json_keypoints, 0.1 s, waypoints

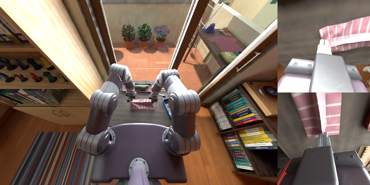R 439 -141 55, -1 0 -100, 100 7 -1, 3. L 457 69 73, 0 0 -100, -36 -93 0, 2. Base. Head 0 57. Camera 14 -1 894, 54 0 -84, 0 -100 0
{"right": {"points": [439.6, -140.8, 175.0, 427.3, -141.4, 55.1, 449.9, -139.9, 54.9]}, "left": {"points": [456.5, 69.1, 193.2, 452.8, 59.1, 73.2, 460.7, 79.6, 73.3]}, "base": [0.0, 0.0, 0.000], "head": [0.000, 1.001]}

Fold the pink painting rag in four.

{"right": {"points": [444.5, -140.3, 169.9, 432.2, -140.9, 50.0, 455.6, -139.3, 49.9]}, "left": {"points": [461.7, 70.7, 186.3, 458.8, 59.5, 66.3, 466.2, 81.3, 66.4]}, "base": [0.1, -0.6, 0.000], "head": [-0.002, 1.001]}
